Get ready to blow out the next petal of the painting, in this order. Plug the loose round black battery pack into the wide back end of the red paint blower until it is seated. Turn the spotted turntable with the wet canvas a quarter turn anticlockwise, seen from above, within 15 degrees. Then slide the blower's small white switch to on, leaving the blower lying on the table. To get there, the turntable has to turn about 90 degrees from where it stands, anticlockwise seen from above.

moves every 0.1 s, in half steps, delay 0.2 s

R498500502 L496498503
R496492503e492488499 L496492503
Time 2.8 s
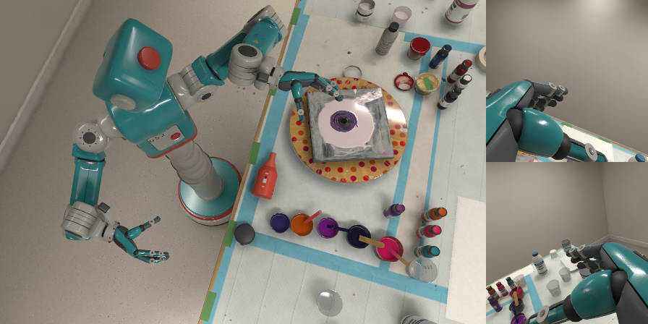C571 R442667266591532527532491406063t510492581i514569582m503570583r492570580l481569568e376703282 L523637320548531418412519456063t510508581i514431582m503430583r492430580l481431568e499659385

R496478503e478464502 L496478503e491468506
R496462503e472442503 L496462503e486448511
R496454503e476436504 L497452505e485440509
R496454501e482440503 L496454503e489442504
R498464500e485450505 L498464500e492450503
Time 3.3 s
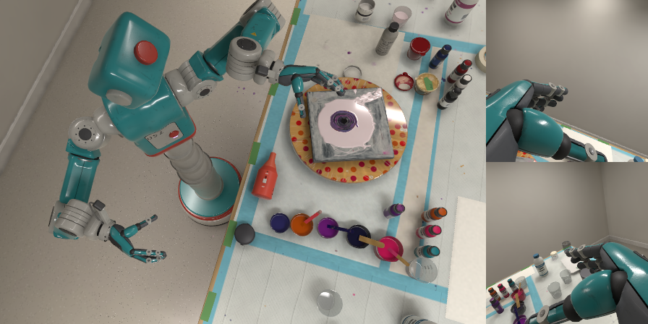C571 R442661266591532527532491406063t510492581i514569582m503570583r492570580l481569568e372695282 L523631320547531417412519456063t510508581i514431582m503430583r492430580l481431568e497653386

R500480500e489468504 L500480500e494466503
Re494486501 Le496486501
hold
hold
hold
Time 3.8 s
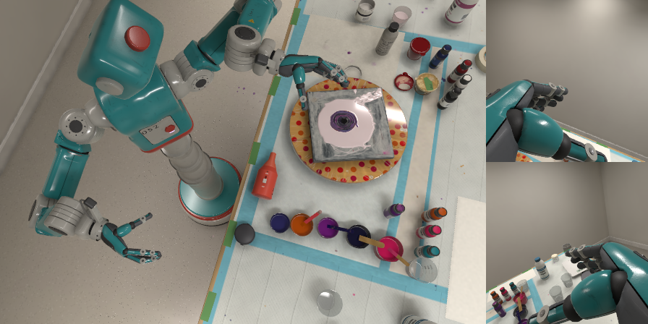C571 R442655266591532527532491406063t510492581i514569582m503570583r492570580l481569568e368684283 L523625320547531418412519456063t510508581i514431582m503430583r492430580l481431568e495642388

hold
Rt500499500i500502500
Rt500495498i500507497m500504498r500502499
Rt500489494i500513493m500510495r500507496l500504498
Rt499486491i500515490m500513492r500511494l499507495
Rt500488490i500513490m500512491r500515490l499511491
Ri500508493m500509493l498511489
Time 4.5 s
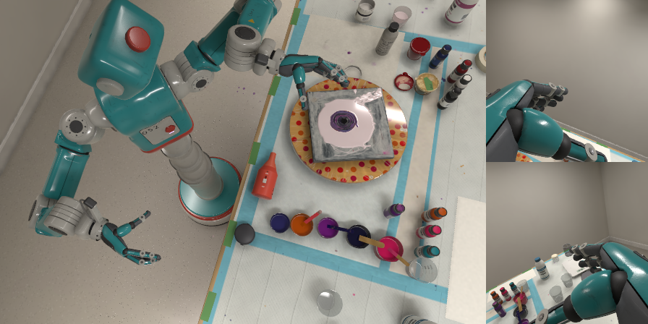C571 R442655266591532527532491406063t510485578i514578578m503576580r492574578l481570567e368684283 L523625320547531418412519456063t510508581i514431582m503430583r492430580l481431568e495643388

Rt500497497i500504495r500507494
Rt500499499i500502497l499504495
Ri500502497m500501499
Ri500502497l500502497 Li500499500
Ri500502497 Lt500504499i500495498m500497499r500499500
Ri500502497 Lt500510495i500489494m500492496r500495498l500498498
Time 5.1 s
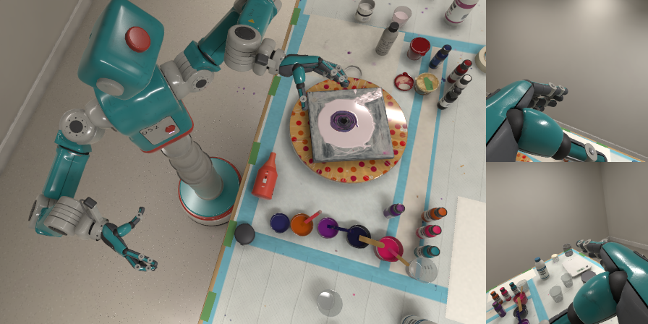C571 R442655266591532527532491406063t510476570i514586573m502588571r492588568l480582556e368684283 L523625320547531418412519456063t510508581i514431582m503430583r492430580l481431568e495643388

Ri500502497 Lt499514492i500484490m500486492r500489493l499494495
Ri500502497 Lt499513490i500485489m500486490r500487492l499489491
Ri501501497 Li500491492m500490492r500488491l498488489
Li500495495r500492494
Lt501501498i500498497r500496496
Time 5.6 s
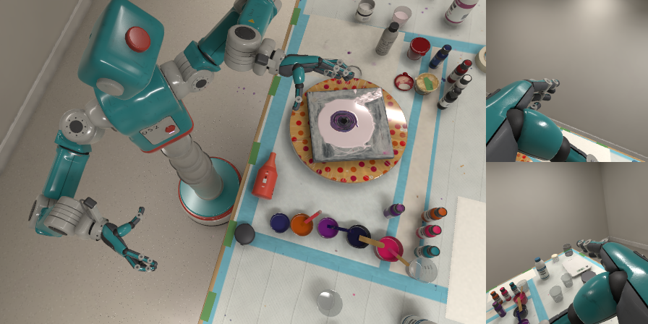C571 R442655266591532527532491406063t510475570i513586572m502588571r492588568l480582556e368684283 L523625320547531418412519456063t509522573i514415574m503416574r492418573l481424562e495643388

Ri500501499 Li500498497l500497497
Li500498497l500498497
Re486486503 Li500498497
Re472468505 Li500498497
Re467460508 Li500498497l500499499
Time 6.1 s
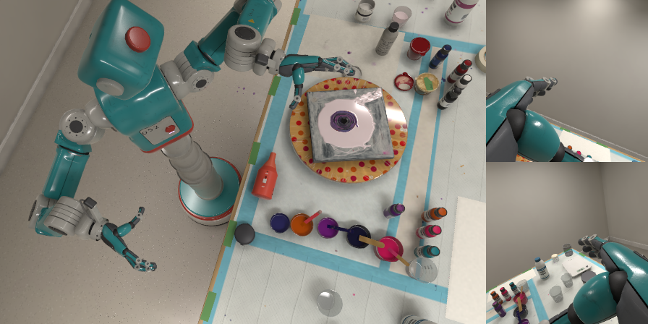C571 R442655266591532528532491406063t510476570i514587570m502588571r492588568l480582555e368684283 L523625320547531418412519456063t510524570i514414573m503412571r492412568l480418555e495643388

Re471458509 Li500499497
Re481466508
Re483468507
Re485466509 Le500498498
Re488468510
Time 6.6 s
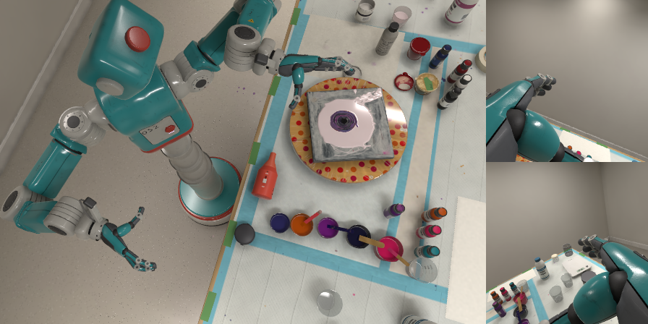C571 R442655266591532528532491406063t510475570i514587570m502588571r492588568l480583555e360675285 L523625320547531418412519456063t510524569i513413570m503412571r492412568l479417554e495643388

Re493472507
Re495474507
hold
hold
hold
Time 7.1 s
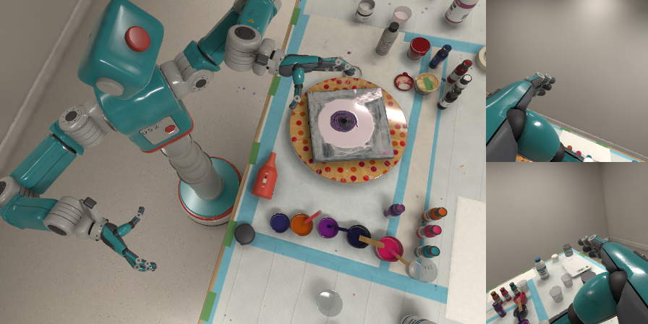C571 R442655266591532527532491406063t510475570i514587570m502588571r492588568l480583555e357666288 L523625320547531418412519456063t510524569i514413570m503412571r492412568l479417554e495642388

hold
R501500504504498497500
R512506510515494493500
R528512517534488486500
R545518526557480477500
R558522530582476469500
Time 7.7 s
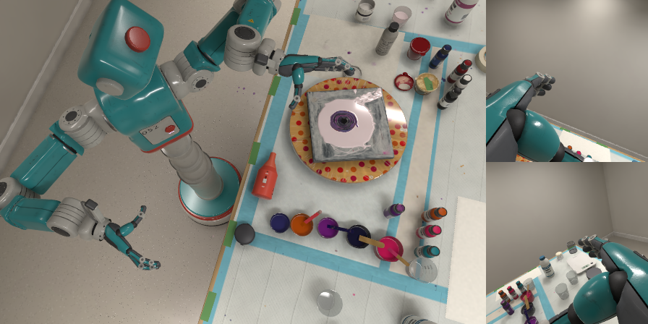C571 R444656267591526533535498406063t510475570i514587570m502588571r492588568l480583555e357666288 L523625320547531418412519456063t510524569i514413570m503412571r492412568l479417554e495643388

R564526529607476462500
R566532518629480458500
R568544504649486456500
R565566486665496458500
R558596473676508464500e568588506
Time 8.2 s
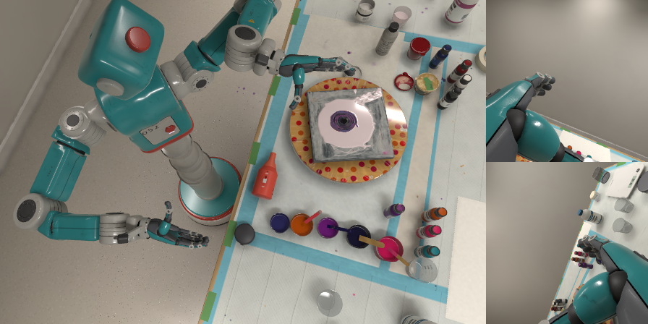C571 R461662273579455541561557445063t510475570i514587570m502588571r492588568l480583555e369675282 L523625320547531418412519456063t510524569i514413570m503412571r492412568l479417554e495643388

R551632470682518471500e565598523
R541670480682528481500e562600537
R528696507677536490500
R514704542667540500500
R501692573648540507500
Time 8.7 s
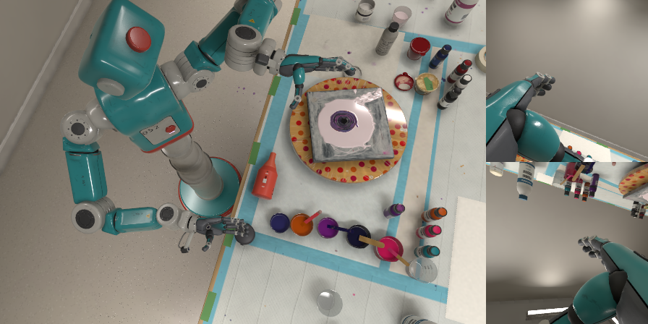C571 R475696264556458429581544539063t510475570i514587570m502588571r492588568l480583555e386699285 L523625320547531418412519456063t510524569i514413570m503412571r492412568l479417554e495643388

R492666591627536515500
R487628596605530517500
R487590586578522516500
R489556561551514511500
R493524530523506506500
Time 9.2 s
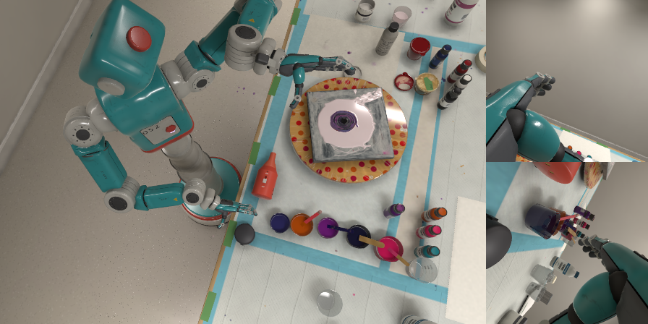C571 R474743285526563427594502535063t510475570i514587570m502588571r492588568l480583555e395717301 L523625321547531418412519456063t510524569i514413570m503412571r492412568l479417554e495642388

R496506509506502501500
hold
hold
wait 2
R496496499
hold
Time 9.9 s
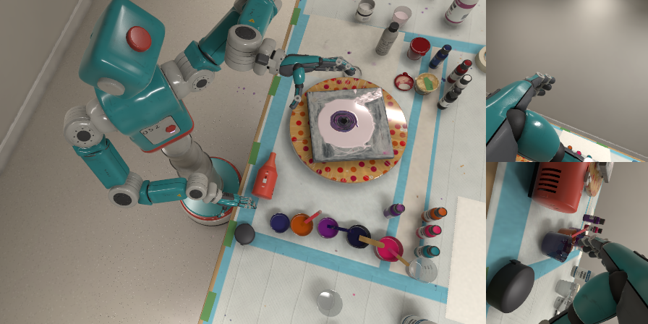C571 R473749291520575437595500530063t510475570i514587570m502588571r492588568l480583555e396719305 L523625320547531418412519456063t510524569i514413570m503412571r492412568l479417554e495642388

hold
R496498503
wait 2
L496500501
L500504502502500502500
L507512507505502503500
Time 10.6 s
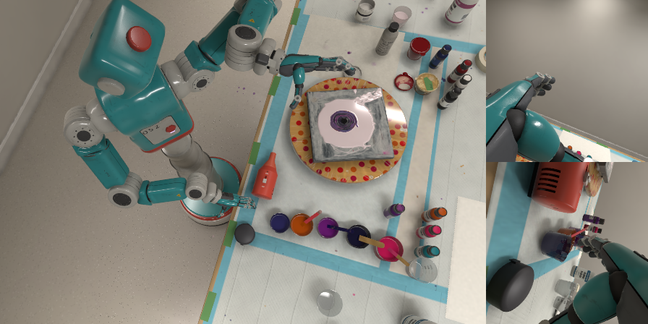C571 R473749291520575437595500530063t510475570i514587570m502588571r492588568l480583555e396719305 L523625320547531418412519456063t510524569i514413570m503412571r492412568l479417554e495642388

L516524511507504505500
L523534514511506506500
L527546515514508510500
L529558515516512511500
L529570513519516513500
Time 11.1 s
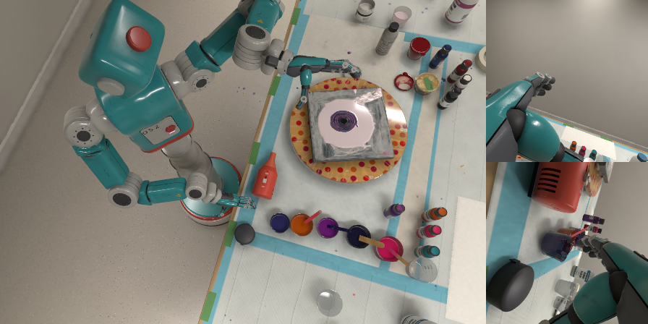C571 R473749291520575437595500530063t510475570i514587570m502588571r492588568l480583555e396719305 L527631322544537418410518460063t510524569i514413570m503412571r492412568l479417554e497647389

L526582509521520512500
L519592503520526511500
L513602492520532511500
L504616479520534509500e506600487
L494630469517536503500e492602489
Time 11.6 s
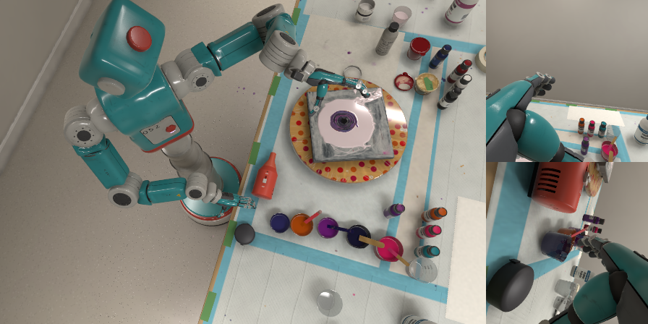C571 R473749291520575437595500530063t510475570i514587570m502588571r492588568l480583555e396719305 L534652325525555420403513479063t510524569i514413570m503412571r492412568l479417554e503667391

L482646467514536499500
L468660471510532498500
L456666484508528497500
L443660500507522495500
L434648518506516491500e408580531
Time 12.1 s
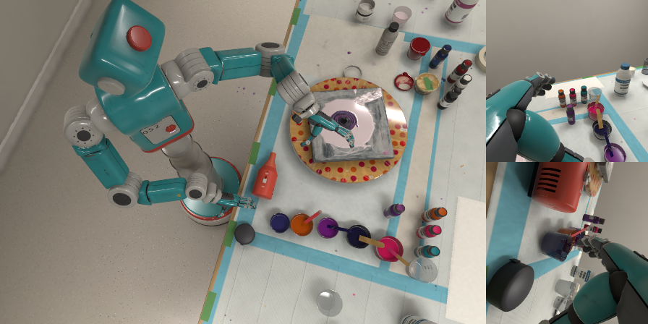C571 R473749291520575437595500530063t510475570i514587570m502588571r492588568l480583555e396719305 L532689317498567426401511512063t510524569i514413570m503412571r492412568l479417554e499696389

L427630532506512491500e399564535
L424608540506508489500e395542538
L425588546506506489500e397524537
L429570548506502489500
L437552546506500487500
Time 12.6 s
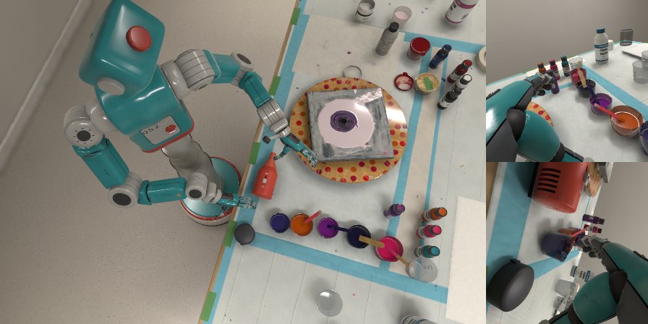C571 R473749291520575437595500530063t510475570i514587570m502588571r492588568l480583555e396719305 L514727322494572431405518527063t510524569i514413570m503412571r492412568l479417554e473716398

L445538545508498486500
L454526539508498488500
L463518531506498491500
L474510523505498493500
L484504513
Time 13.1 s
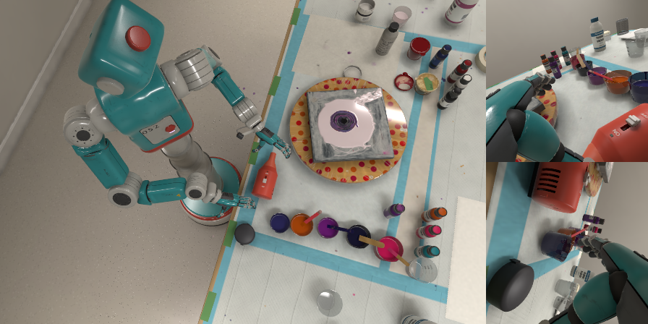C571 R473749291520575437595500530063t510475570i514587570m502588571r492588568l480583555e396719305 L499741334502576435408527529063t510524569i514413570m503412571r492412568l479417554e450715405

L493502505
hold
hold
hold
hold
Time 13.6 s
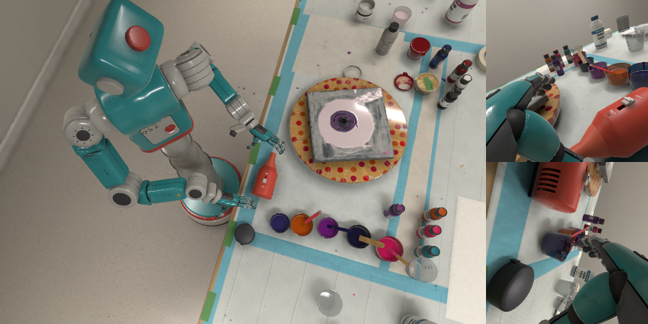C571 R473749291520575437595500530063t510475570i514587570m502588571r492588568l480583555e396719305 L496743337505578437409529528063t510524569i514413570m503412571r492412568l479417554e445713406

L496498501
L494498501
hold
L496498503
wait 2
Rt500503503i500495504m500495504r500495504l501496505 L498498500502500498500t500497504i500505505m500505504r500505504l501504504
Rt500504504 Lt500496505
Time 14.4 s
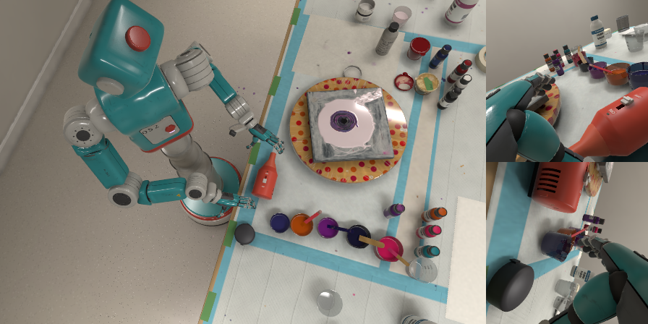C571 R473749291520575437595500530063t510475570i514587570m502588571r492588568l480583555e396719305 L495743338505578437409529528063t510524569i514413570m503412571r492412568l479417554e444713407

Ri500495504m500495504r500495504l501496505 Lm500505504r500505504l501503504
Ri500495504m500495504r500495504 Lt500498502i500505504m500505504r500505504l501502502
Rt500502501r500496503 Lt500499501l501503503
Rt500502502 Lt500498501
R497504496t500503502i500499500 L497504496t500498501i500502500m500501500
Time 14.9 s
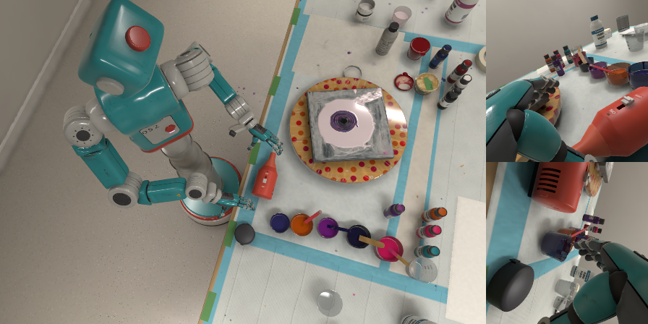C571 R473749291520575437595500530063t510479574i514581575m503582576r492582573l481578560e396719305 L495742337506578438409530529063t510520574i513418575m503418576r492418573l481421559e444713406

R504528479500500502500t500502501i500498501m500498501 L500530480500498500500t500496502i500504501m500502500
R511552459t500507503i500495502m500497501 L501556463t500498501i501500500m500500499
R514560455t500501501i500500499m500500499 L502564457m500499500
R512556457t500499500i500502499m500501499 L503560459500498500500i500498499m500499500
R510546466 L502548465
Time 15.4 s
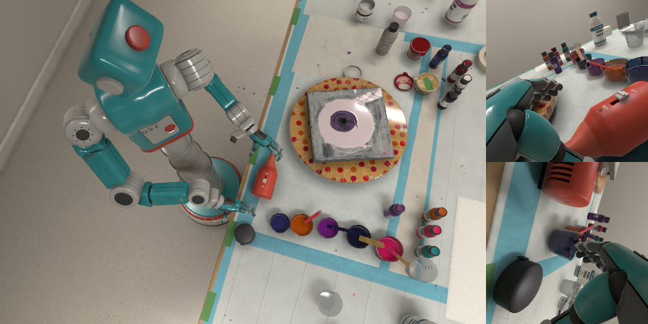C571 R474755287519575437595501530063t510484576i514577578m503578578r492580575l481577561e399718305 L496749333506578438409530528063t510517577i514423577m503422577r492420575l481423561e444717401

R505536473 L499536472
R502526479500498500500 L500526480
R501518484 L499518486
R501508492 L499510492
hold
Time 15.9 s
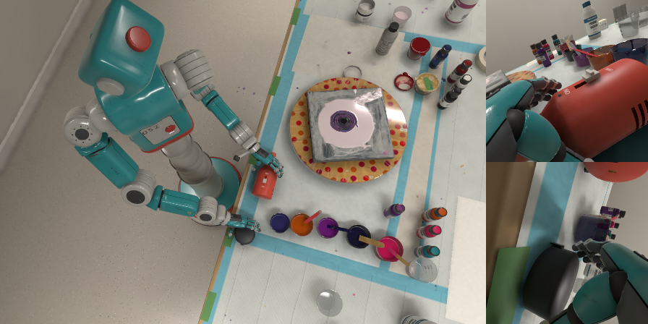C571 R477767277520575437595501531063t510483577i514579577m503579577r492580575l481577561e408715305 L497761324507578438408530527063t510516576i514421576m503421577r492420575l481423561e445724390

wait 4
R496498503
hold
hold
Rt500502501i500493504m500496503r500494503l500495504 Lt500498501i500505503m500505503r500506503l500504504
Rt500505503 Lt500495503
Ri500493504m500495503r500495503 Li500505503m500505503r500505503l500505504
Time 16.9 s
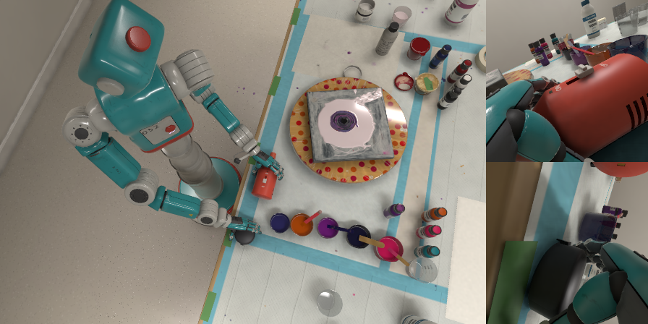C571 R478768276520575437595501531063t510483576i514579577m503579577r492580575l481577561e410714305 L497763323507578438408530527063t510516576i514421576m503421577r492420575l481423561e445724388

Ri500494503m500495503r500496503l500495503 Li500505503m500505503r500504503l500505503
Rt500503501i500494502m500495502r500496502l500496503 Li500504503m500505503r500504502l500506504
Rt500503501i500499500m500495501r500495502l500496503 Lt500499501i500504502m500505502r500506501
Rm500495501r500495501 Lt500499500i500501500m500506500r500506501
Rt500501500r500495500l501497502 Lm500505500r500506500l500502501
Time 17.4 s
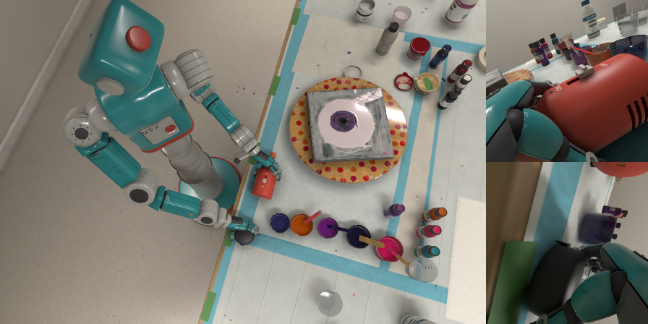C571 R478768276520575437595501531063t510487579i514570582m503572582r492572580l481570566e410714305 L497763323507578438408530527063t510512579i514427581m503429582r492428580l481430567e445724388

Ri500502500m500494501r500495500l501497502 Lm500505500r500506500l500503502
Rm500495500r500495500l500496502 Lm500505500r500505500
Rt500499500m500495500r500495500l500496502 Li499501500m499500500r500502500
Rt500508502i500495502m500499500r500499500l500498501 Lt500481503i499513503m500505500l500502501
Rt501529502i499484503m500494500 Lt501461500i499523504m500511500
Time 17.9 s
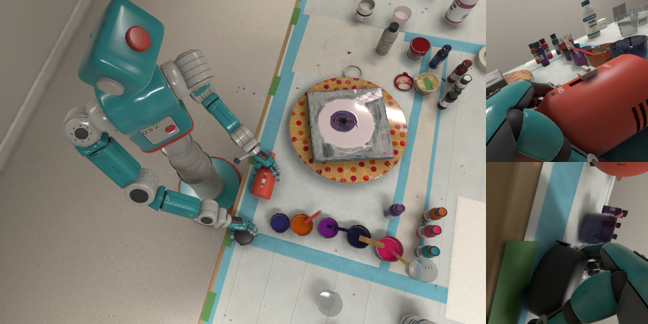C571 R478768276520575437595501531063t510489579i514572581m503564583r492563580l482565570e410714305 L497763323507578438408530527063t510512579i514428581m503435583r492438580l481436570e445724388

Rt502547495i499474502m500487499 Lt503448491i499531502m501516498
Rt503548490i499472501m500482498 Lt502450491i498531502m501516498
Rt504549489i499471499m501475495r500497500l500498501 Lm501517498r500501500
Rt505552486i499471497r500492500l500494502 Lr500509500
R498500502t505553486m501475495
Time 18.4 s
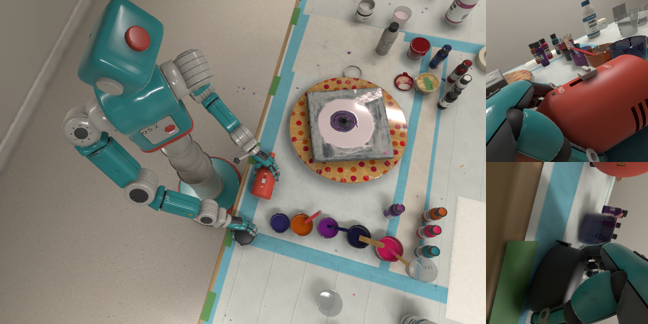C571 R477768276520575437595501531058t509497582i514564583m502564583r492563580l482563570e410714305 L497762323507578438408530527063t511507581i515430582m503436583r492437580l481437571e445724388

Lr501505500
R498494500502502500500 Lr501501500
R497466496514512497500
R495434493528522495500 L500498500t501452491i498532502r501503501
R488420488535526494500 L498482500r501505501
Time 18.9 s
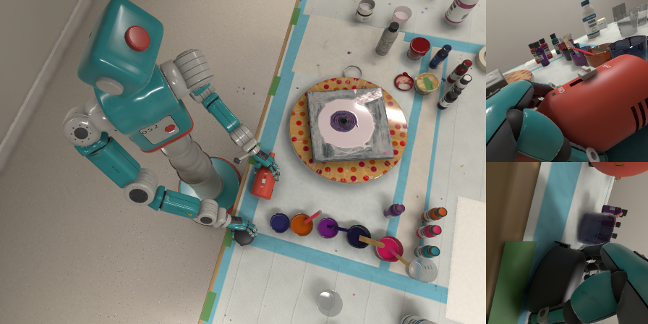C571 R477767276519577439596500529058t511495582i513563583m502563583r491561580l482557572e410714305 L497762323507578438408530527063t511507581i515430582m503436583r491438580l481437571e445724388

R477420484539530493500 L498464500t501452491r501508500
R466424480543534492500 L495456495498504498500
R461426475547536491500t501554486i501471498r501494500 L489454486495508495500
R458428473547536491500 L482458469490514488500
R456430471547536491500 L475464452485520482500
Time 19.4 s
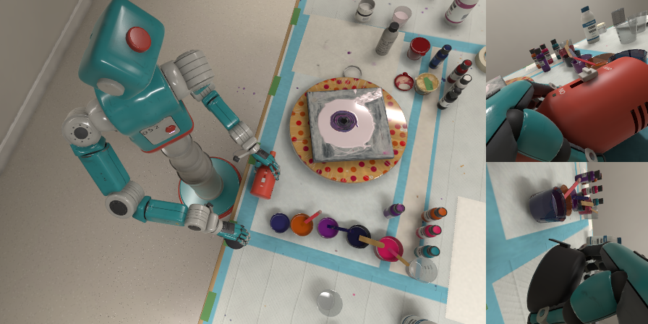C571 R472747272511593466599488499058t511495582i513564582m503563583r491561580l482557572e400712297 L496755322506578437409530529063t509507581i515430582m502435583r491438580l481437571e445723390

R456432469547536491500e473474472 L471466442482524481500
R456438469549536491500 L470468438482526479500
R456450469550536493500 L468470437482528479500
R456464471548536493500 L468470435482528479500
R455480474547536491500 L470468436482526479500t505452491i498530501
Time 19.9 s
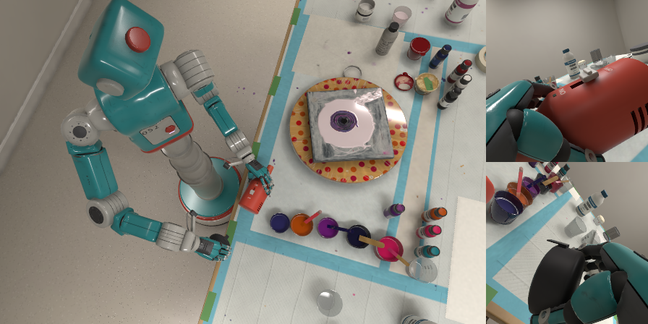C571 R461730265514599507592490461058t509496582i515564583m503563583r492561580l482557572e391706290 L490746307504567426423550540063t509507581i515431582m502435583r491438580l481437571e448725387

R455494474547536491500 L470468436482526477500
R461502477548536493500 L470470436482528477500
R470506483546536494500t505553486 L470470436482528479500r502505500
R487512496543532492500 L470468436482528479500
R506520511539530493500 L473470440482526481500
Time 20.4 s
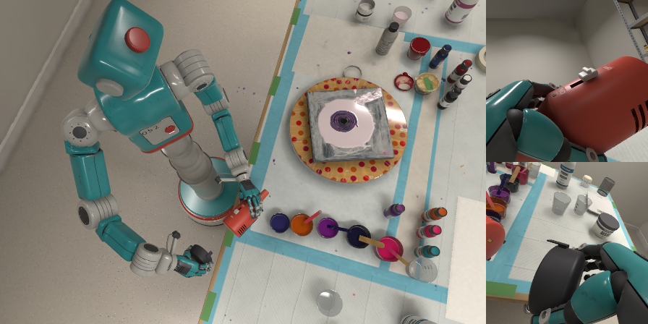C571 R450726258529586542573509432058t508496581i515564583m503564583r492561580l482557572e386705288 L481738289496553416447571547063t510507581i514430582m502436583r491439580l481437571e457727378

R525526526536528495500 L483480464490516488500i498530502r501507500
R534526532532526496500
R523516524520516496500
Rt505552487i499471497
Lt502453491r502505500
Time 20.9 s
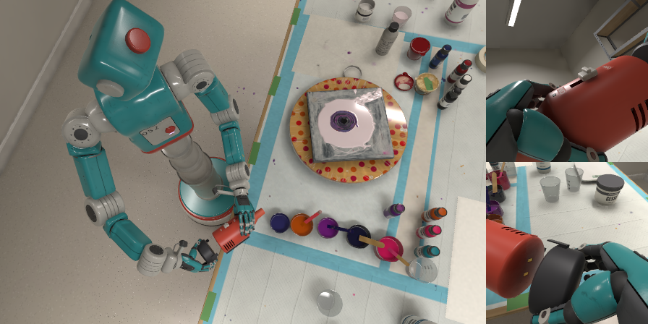C571 R455732262547566559554531422058t509496582i515564583m503564583r492561580l482557572e388709291 L477733278489546412463580547063t511507581i514430582m502436583r491439580l481437571e465727369

hold
hold
Li498530502m501518498r501507500
R501498504
hold
hold
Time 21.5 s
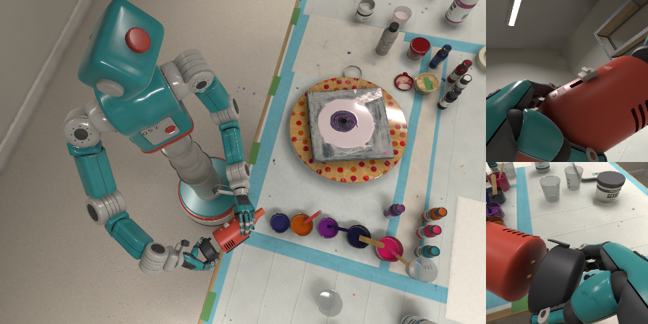C571 R455732263547566559554531422058t509496582i514564583m503563583r492561580l482557572e388709292 L477733278489546412463580547063t510507581i514430582m502436583r491438580l481437571e465727369

hold
R503498508
R510498510498502502500 Lt501454492i499530502
R512498512
R510498512500502502500
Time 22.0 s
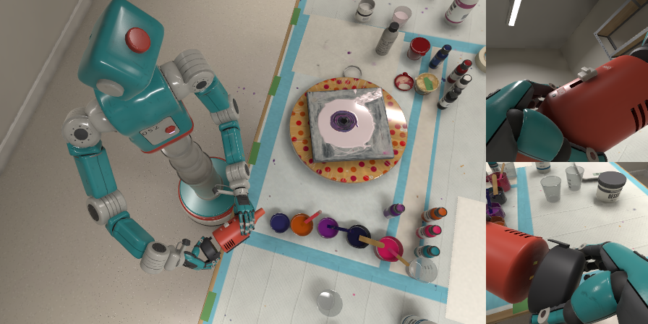C571 R456732263547566559554531422058t509496582i514564583m503563583r492561580l482557572e389709292 L477733278489546412463580547063t511507581i514430582m502436583r491439580l481437571e465727369

R506500509t505552488i499472498
hold
hold
hold
hold
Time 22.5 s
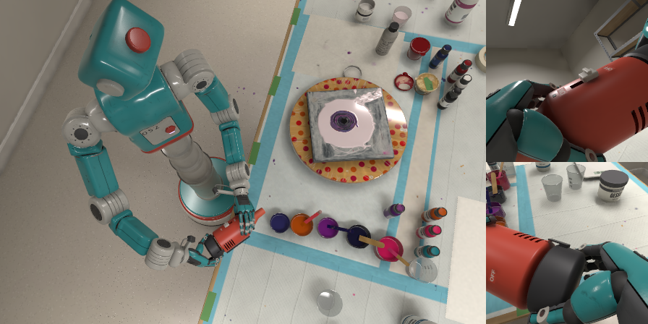C571 R458733265547566558552532421058t511495582i514564583m503563583r492561580l482557572e390710293 L477733278489546412463580547063t509507581i515431582m503436583r491439580l481437571e465727369

R499500504500498500500
R503500506
R505498505 L500498502498500500500
R501496506 L498498502
R497498507t502552488m500476496
R499502504 L496498501
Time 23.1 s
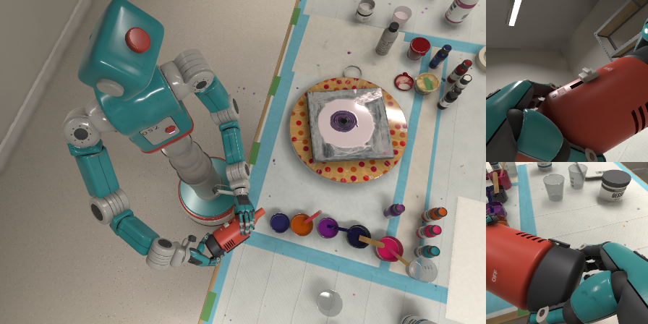C571 R459733265547566559553532422059t511495582i514564583m503563583r492561580l482557572e391710293 L477733278489546412463580546063t509507581i515431582m503436583r491439580l481437571e465727369

Lt504454492i498528501r502507501
R503500504 L496498499
R505498505 L494498499r502509500
R506496509 L491498498
R508496511 L489498496
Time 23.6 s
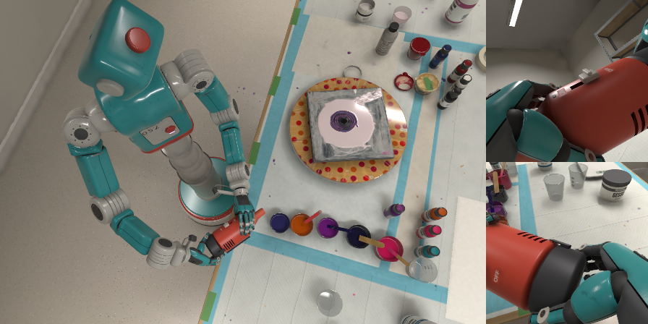C571 R459733266547566559553532422059t510495582i513565583m502563583r492561580l482557572e391710293 L477733278489546412463581546063t508507581i514431582m503436583r491438581l481437571e465727369

R510498510 L489498494t507455493r502509500
R510498512t506551488m501474495r501491501 L489498494
R511498514 L489498494t509454493l500503501
R511500514t509554485i501469497m502478496r502492500 L487500494t507450490i500530501m501516498r501507500l501503501
Rr502493500 L489500494
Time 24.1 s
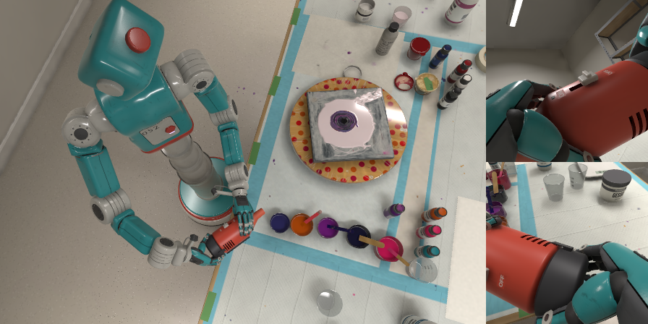C571 R460733266547567558552532421059t504496581i512565582m501564583r490563580l482557572e391710293 L476733278489545412463581546063t505507580i513431582m502435583r491438581l481437570e464727369

R508498513 Li500530501l500498499
R504498509 L495500497
R501498508 L498500500
R499498504 L500500502
R496496503 L503500504
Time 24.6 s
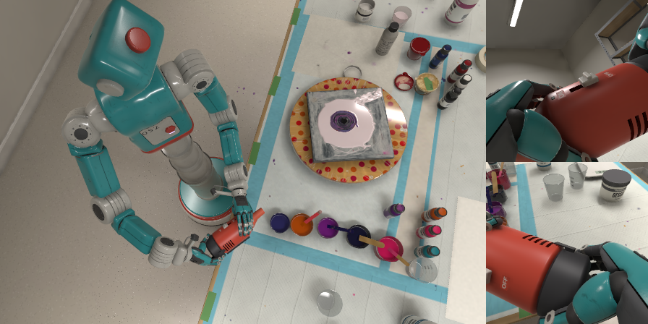C571 R460733266547567558552532421059t503497581i511566582m501566583r490564580l481558572e391710293 L476733277489545411462581546063t503507580i514431582m501435583r490437580l481437570e464727369

R494496501 L505500503t506450490
R492498499t505554485r501493500 L505500505
Lt502450489i498531501
hold
Rt501554484m501478496 Lt500450489i497530501
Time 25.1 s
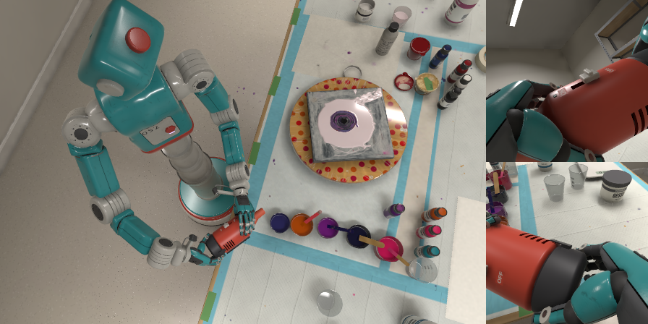C571 R459733266547566559553532422059t508497582i513566582m502565583r491563580l481557572e391710293 L477733278489545412463581546063t509507581i516431582m502435583r491438580l481437570e465727369

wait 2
R496498501t498529498i500484501m500488499r500497500 Lt500450489r502506500
R498498502t501500500i500499500m499500500r500499500
Rt500498500i500502500m500502500r500502500l500502500
Rt500496499i500503500m500503500r500504500l500504499 Lt500450489i498531501r501507500
Rt500493498i500509497m500510497r500511497l500511495
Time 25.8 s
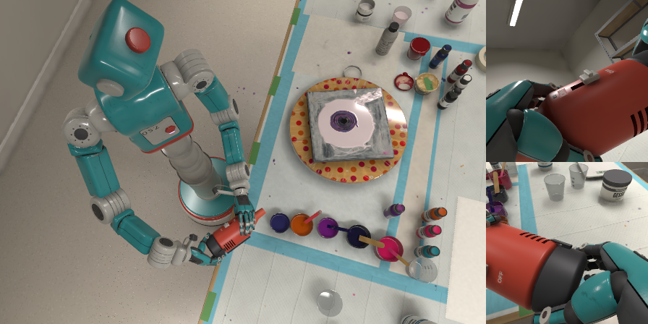C571 R460733266547566558553532421062t508496581i513568582m502567583r491564580l481557572e391710293 L477733278489545412463581546063t506506581i515431582m502435583r491437580l481437570e465727369

Rt501491496i500508496m500510496r501512496l501512494
Rt502493497i500504497m500507496r501508497 Lt510451491i497528501r501509501l500501501
Ri500502498m500501498r500503499l500508494 L498496502
Rm500499500 Lt514450492l500499499
Rr500499500l499503498 Lt513450491m500515499r501507500l500503501
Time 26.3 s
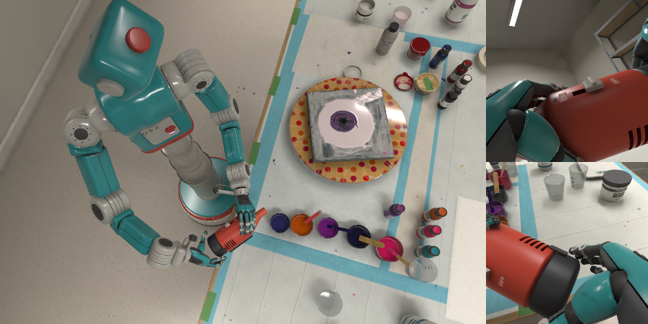C571 R459733266547566559553532422063t509486578i513574580m502577579r492577577l482571566e391710293 L477733278489546412463581546062t498507579i516433583m503435583r491437580l481435570e465727369

R498496502 Li496526501l500505502
R491486494
R483476483l500501499 Ll500499500
R480472479
R480472479
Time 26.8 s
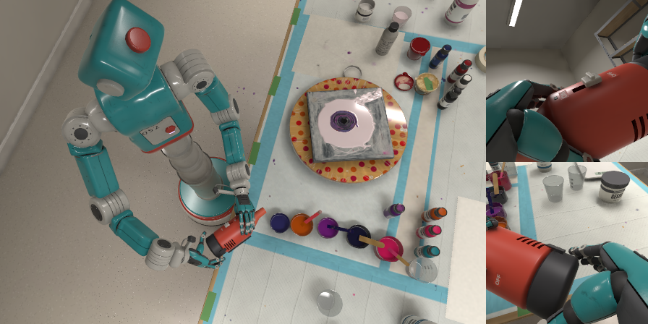C571 R458731264547566558553532422063t510485578i513574580m502576579r492576577l481574564e390709292 L477733278489546412463581546063t505508580i515433583m502436583r491438580l481439571e465727369

R480472479t500501500l500502499 Lt507449490i498527501r501507500l502502501
R480472479 L502500510501498504500
R478472482 L513512546511482516500
R474474482l500499500 L526524587520466529500
R468478490l500499500 L532530606525458534500i497526501r501506500l500501500
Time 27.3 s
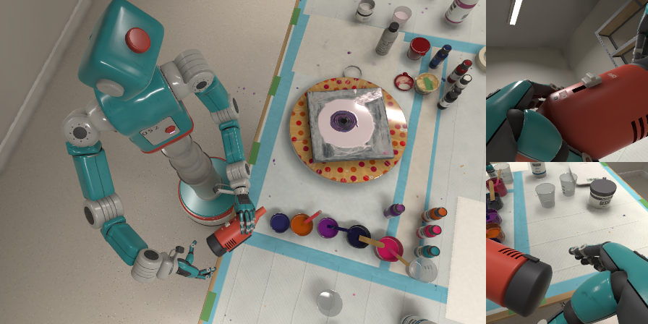C571 R453724258547566559553532422063t510486578i513574580m502576579r492576577l482575563e389705289 L478734280490547412460579547063t504508580i515433583m502436583r491438580l482438571e465727370

R460484495 L532534608525456536500
R451490499 L534534608525456536500m501515498r501507500l500498499
R445492500 L534534606527458536500
R445494502 L530538596524462532500
R446494504 L525542583520466529500e475486521
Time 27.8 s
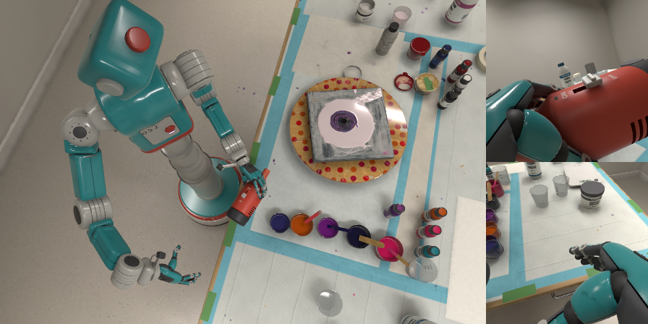C571 R443720255547566558553532421063t510487578i513575580m502576579r492576577l482574563e383703288 L487743308504565424422550539063t503507580i515433583m502436583r490438580l482438571e447725386

R444494504 L518550556514476520500e494492511
R448494503 L512552532508486511500e502500500
R468496504 L505534515e503502495
Lt510449490l499500500e502502498
hold
